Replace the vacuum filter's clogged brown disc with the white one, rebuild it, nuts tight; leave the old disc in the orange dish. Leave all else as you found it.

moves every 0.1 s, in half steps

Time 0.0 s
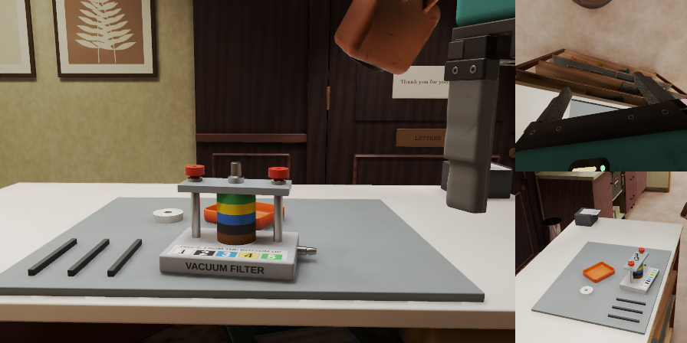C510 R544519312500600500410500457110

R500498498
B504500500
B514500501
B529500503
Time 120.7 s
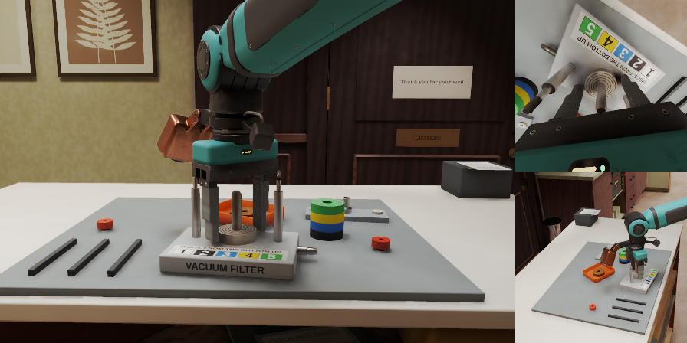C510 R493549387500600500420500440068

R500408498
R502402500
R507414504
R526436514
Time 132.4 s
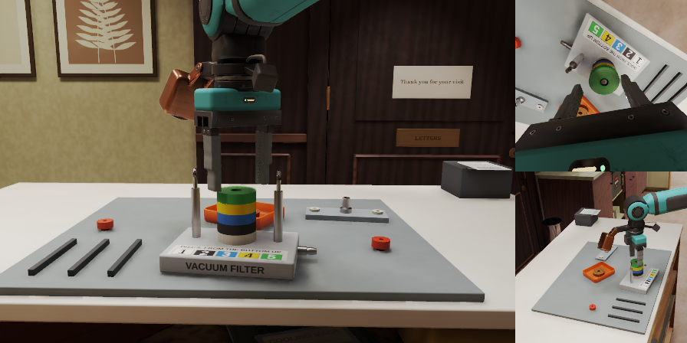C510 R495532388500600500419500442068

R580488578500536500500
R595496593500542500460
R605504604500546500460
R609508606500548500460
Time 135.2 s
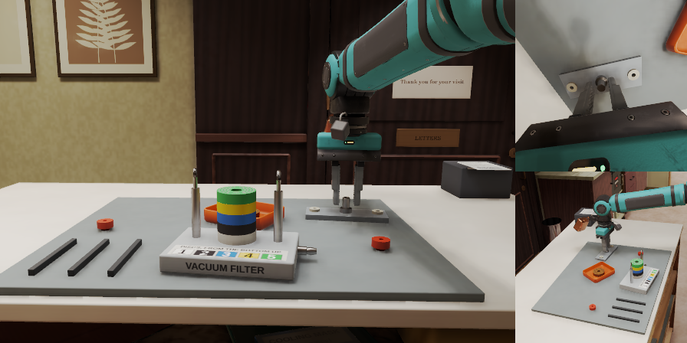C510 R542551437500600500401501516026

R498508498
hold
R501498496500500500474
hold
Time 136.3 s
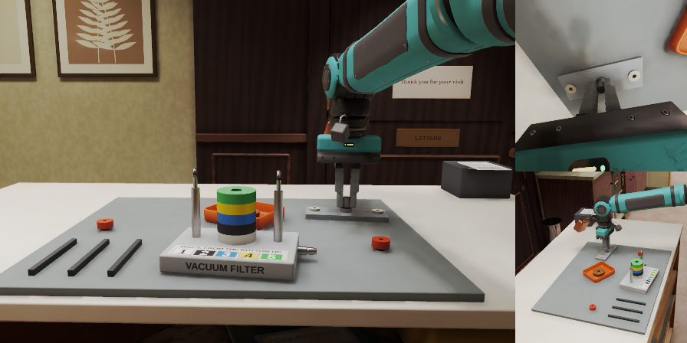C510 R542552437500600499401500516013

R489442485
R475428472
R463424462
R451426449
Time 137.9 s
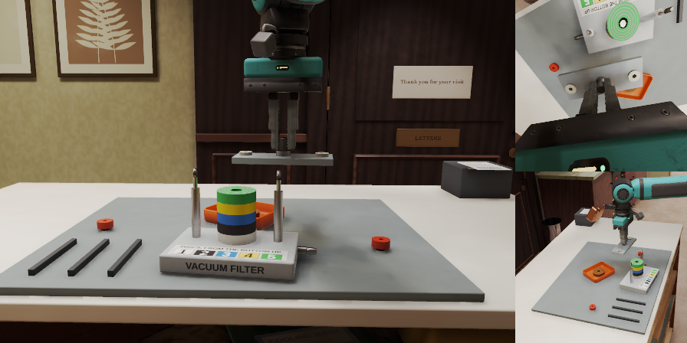C510 R509521403501600500401501516013

R428474424
R432480426
R436484434
R448492444
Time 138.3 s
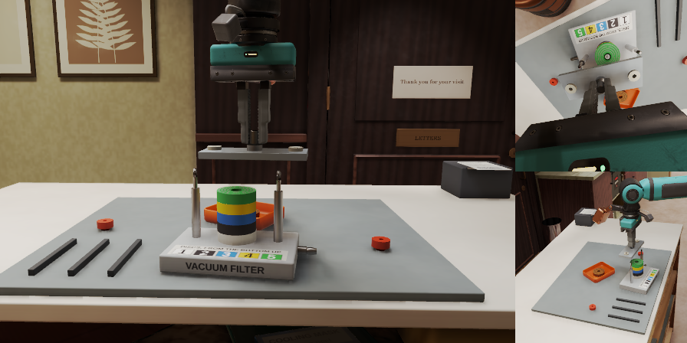C510 R498518392501600500401501516013

R461500459500500502500
R477510475
R489514485
hold
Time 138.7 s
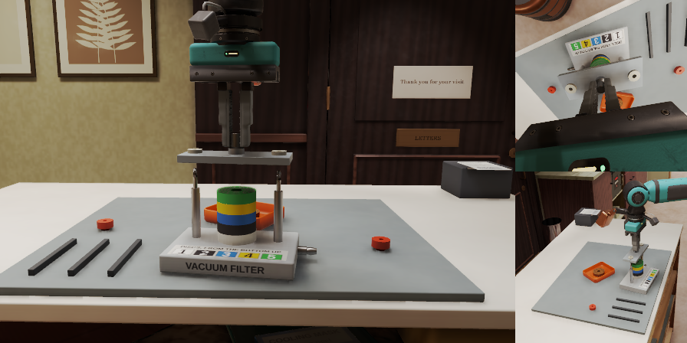C510 R493519387500600500401500516013

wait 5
R502498498
hold
hold
hold
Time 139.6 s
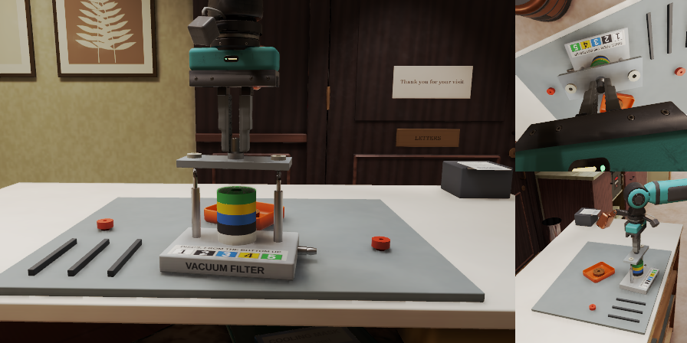C510 R493520387500600500401500516013

hold
R502498498
R502502498
R502504498
R500508498
R500510498
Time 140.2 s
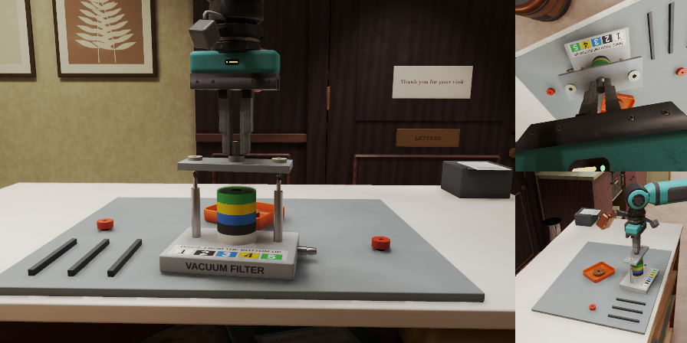C510 R493521387500600500401500516013

R500510498
R500510498
R500510498
R500512498
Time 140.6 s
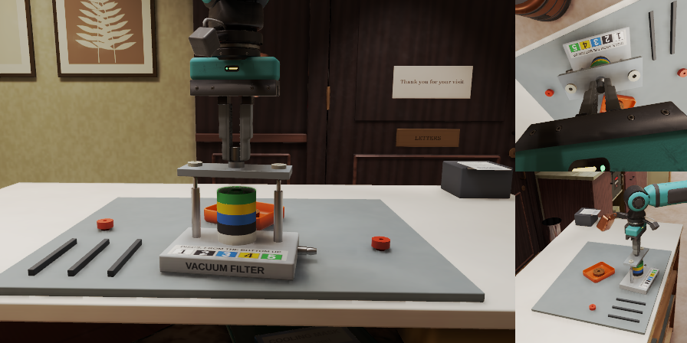C510 R493523387500600500401500516013

R500512498
R500512498
R500512498
R500510498
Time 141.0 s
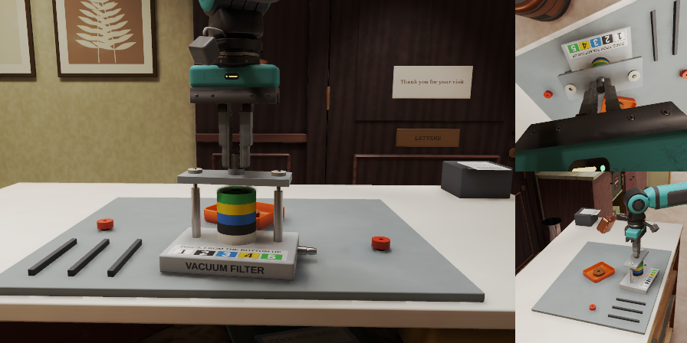C510 R493526387500600500401500516013

R500510498
R500510498
R500512498
R500510498
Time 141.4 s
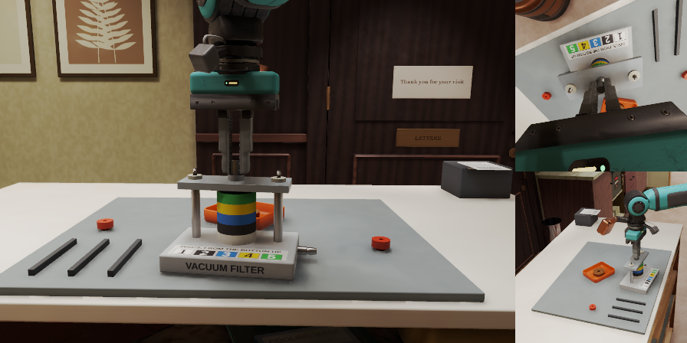C510 R493528387500600500401500516013

hold
hold
hold
R502500498500500500513
hold
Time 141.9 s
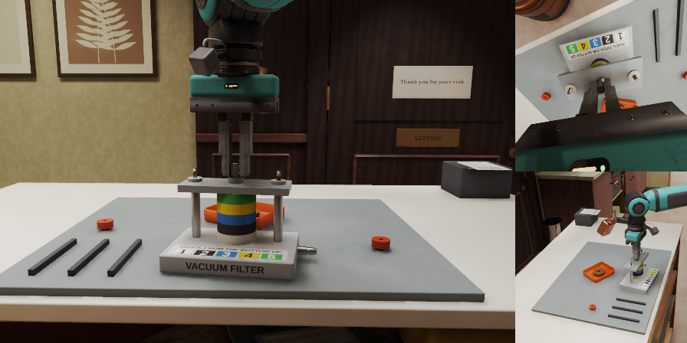C510 R493528387500600500401500516013

hold
hold
R500496498
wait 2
R500478498
R500458498502498500500
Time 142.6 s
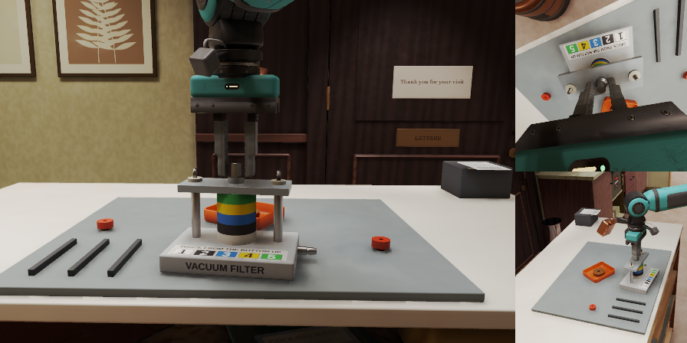C510 R493529387500600500401500516026

R494422501502490500500
R487398505502480500500
R468394516500472500500
R447410528500470500500
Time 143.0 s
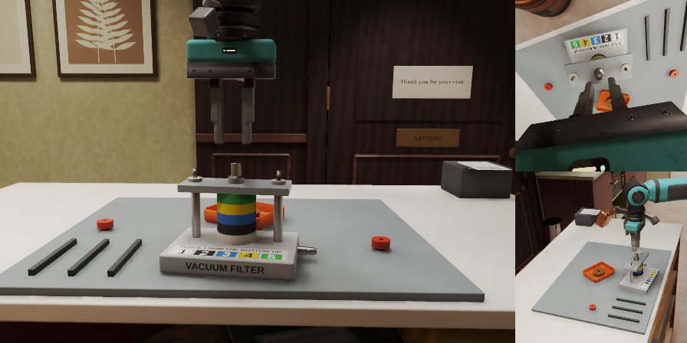C510 R492515388500600500400500508026

R420442541500466500500
R399474554500464500512
R383506561500462500500
R376534564500460500500
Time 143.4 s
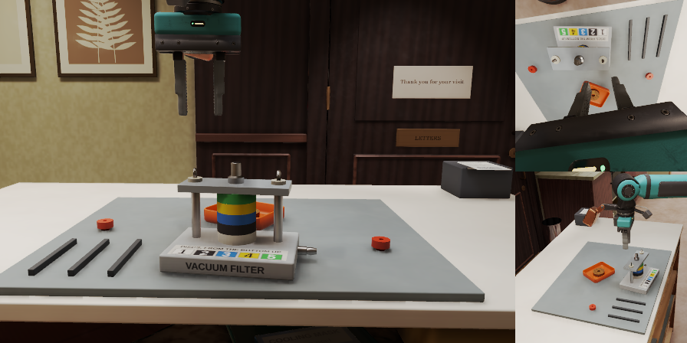C510 R481508394500600500400500492037

R376556564500460500500
R379570563500458500500
R385580560500458502500
R390588559500458502500
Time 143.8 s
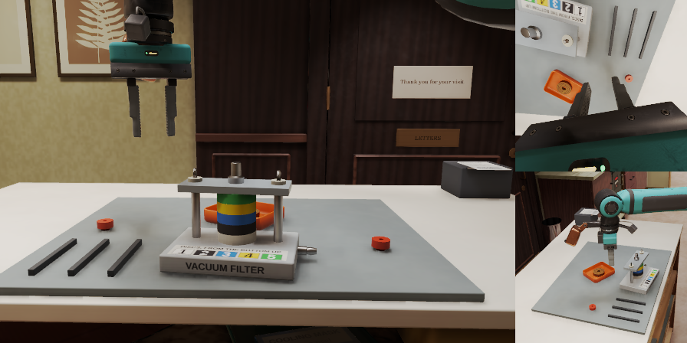C510 R460518405501600500405501468038

R397596554500458502500
R403602551500460500500
R411610545500460500500
R424610539500462500500
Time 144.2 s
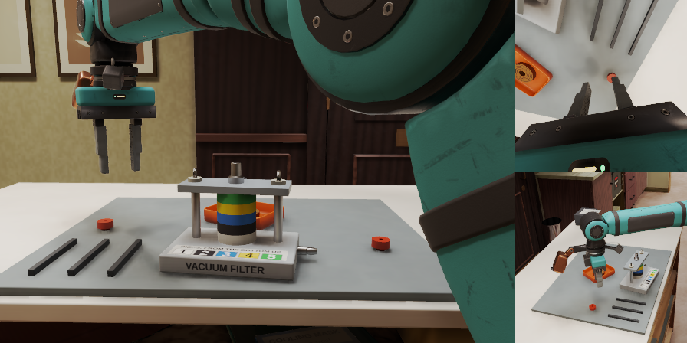C510 R444534413501600500415500448038

R445600529500468502500
R465580519500476502500
R484550509502484502500
hold
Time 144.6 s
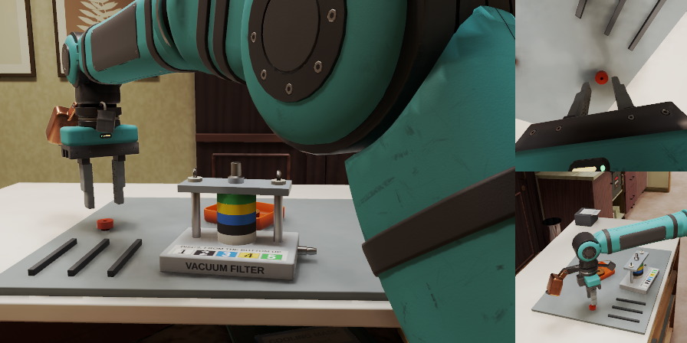C510 R437548417500600500423500436038

hold
R502498498500500500500
hold
hold
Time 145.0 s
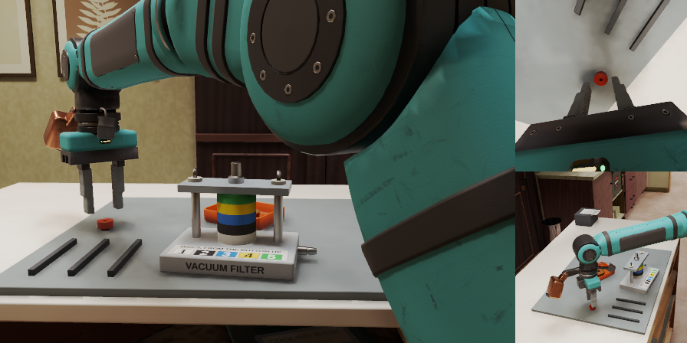C510 R436549417500600500424500435038

hold
hold
hold
hold
R502496500
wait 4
R502514498
R502528498
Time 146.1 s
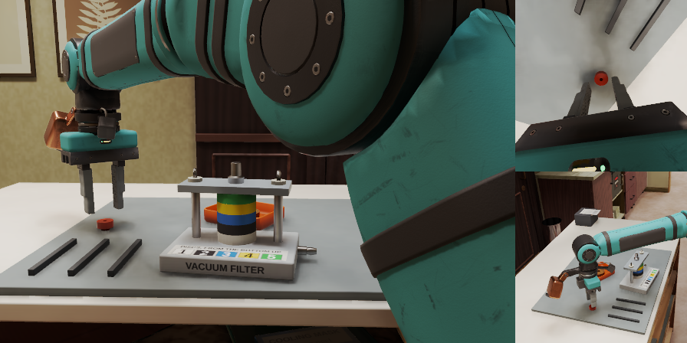C510 R436550418500600500424500435038

R502540498
R502540498
R502528498
hold
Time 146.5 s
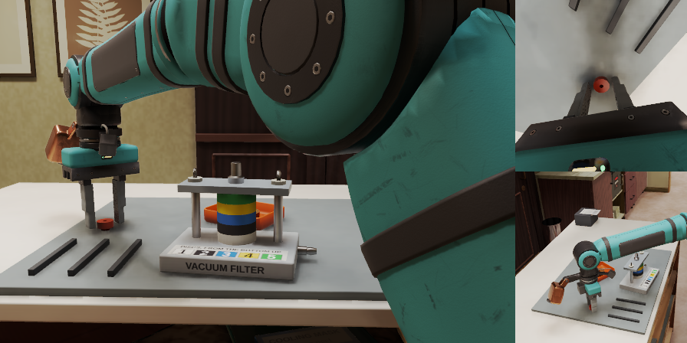C510 R436556418500600500424500435038

hold
R502498498500500500462
hold
hold
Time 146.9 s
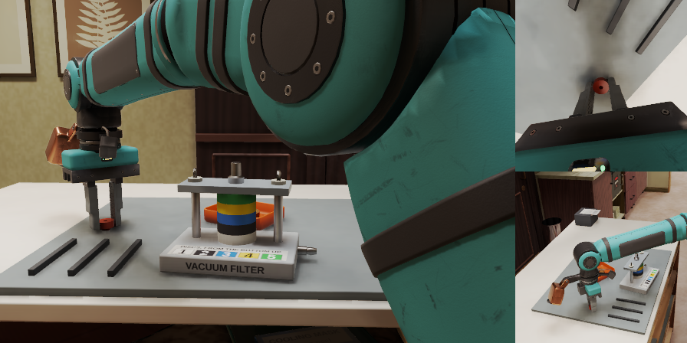C510 R437556418500600500424500435025

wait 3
R502482498500496500500
R505464497500492500500
R515436489500480500500
R529416479500468500500
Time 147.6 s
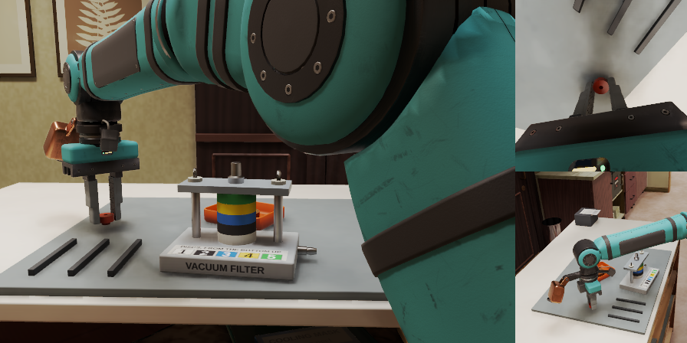C510 R437553417500600500427500432025

R547406469500458502500
R562404458500452502500
R576410450500450502500
R583418444500448500500
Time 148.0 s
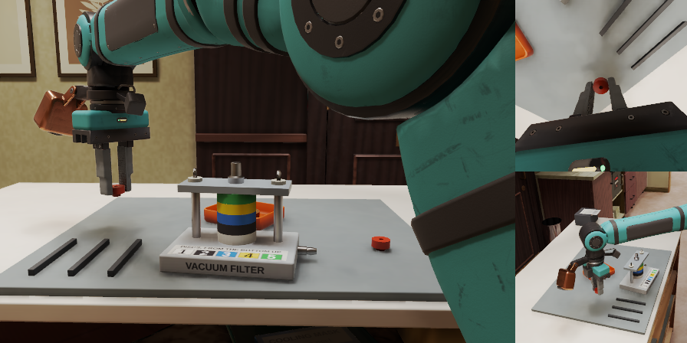C510 R445539412500600500445500417025

R590426439500448500500
R595432438500448500500
R597440434500448500500
R598444433500448500500
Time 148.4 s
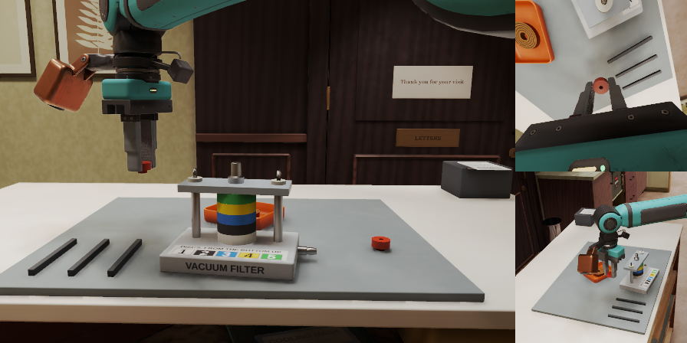C510 R458528403499600500470500405025

R600452433500448500500
R597460434500450498500
R588474441500456498500
R571488452500464498500
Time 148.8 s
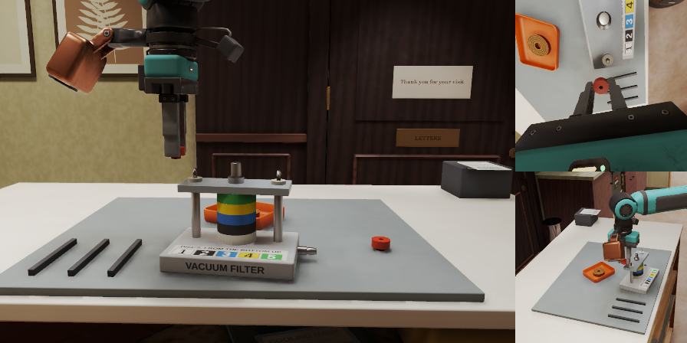C510 R473522393500600501496501400025

R548504467498476500500
R526514481498486500500
hold
hold
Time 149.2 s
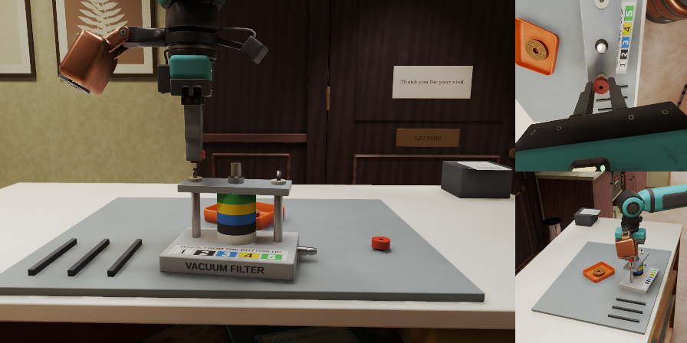C510 R479523389500600500507500400025

hold
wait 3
R500500498
hold
hold
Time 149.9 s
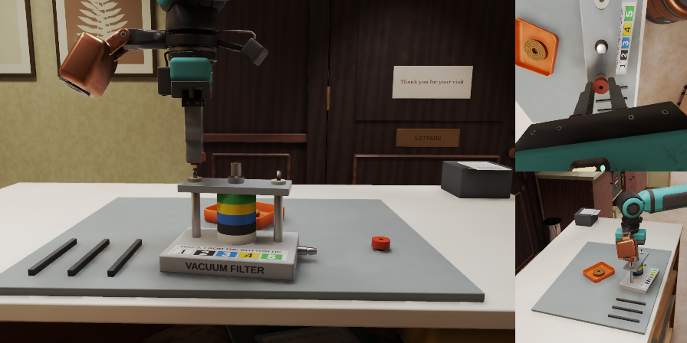C510 R479524389500600500507500400025

R500498498
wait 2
R500498498
R500502498
R500504498
R500508498
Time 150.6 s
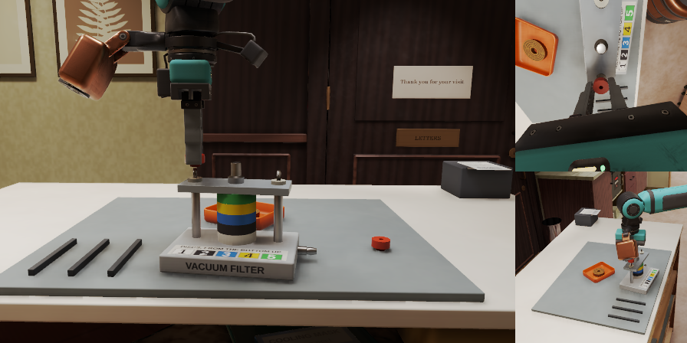C510 R479525389500600500507500400025

R500510498
R500510498
R502510498
R502510498
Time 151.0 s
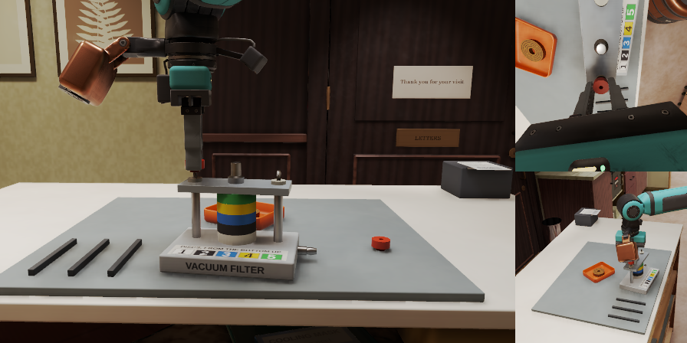C510 R479527389500600500507500400025

R502508498
hold
hold
hold
R500500498500544500500
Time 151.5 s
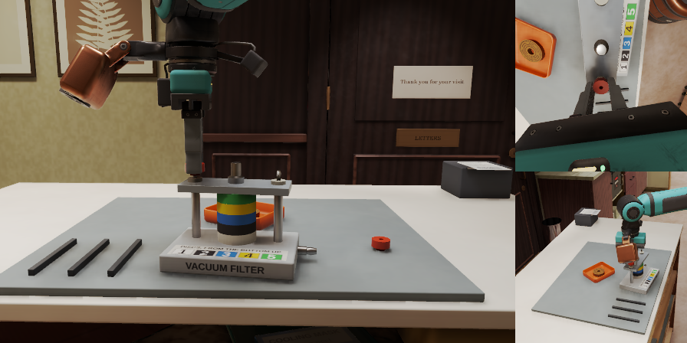C510 R479527389500600500507500400025

R500500498500590500500
R500500498500630500500
R502500498502646500500
R502500498502650500500
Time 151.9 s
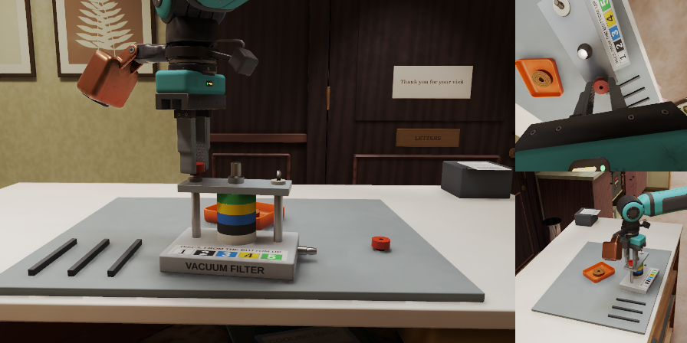C510 R479527389500600500455500410025

R502500498500652500500
R502500498500652500500
R500500498500654500500
R500500498500654500500
